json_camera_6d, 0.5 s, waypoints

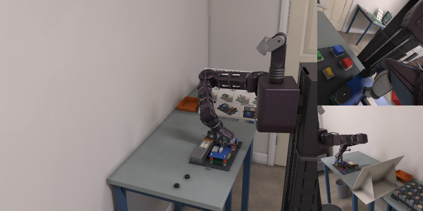R 345 204 1763, 5 91 41, 98 3 -18, 18, tips 13 19 104, 12 62 106, 6 37 62, -8 34 55, -18 33 49. Base. Camera 992, -5 -91 -41
{"arm": {"position": [0.345, 0.204, 1.763], "rotation": [0.175, -0.415, 0.893, 0.983, 0.028, -0.180], "gripper": 0.018, "thumb": [0.013, 0.019, 0.104], "index": [0.012, 0.062, 0.106], "middle": [0.006, 0.037, 0.062], "ring": [-0.008, 0.034, 0.055], "little": [-0.018, 0.033, 0.049]}, "base": [0.000, 0.000, 0.000]}

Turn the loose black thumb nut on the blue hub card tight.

{"arm": {"position": [0.377, 0.200, 1.770], "rotation": [0.177, -0.412, 0.894, 0.983, 0.030, -0.181], "gripper": 0.017, "thumb": [0.013, 0.019, 0.105], "index": [0.012, 0.060, 0.105], "middle": [0.006, 0.037, 0.062], "ring": [-0.008, 0.034, 0.056], "little": [-0.018, 0.033, 0.049]}, "base": [0.000, 0.000, 0.000]}
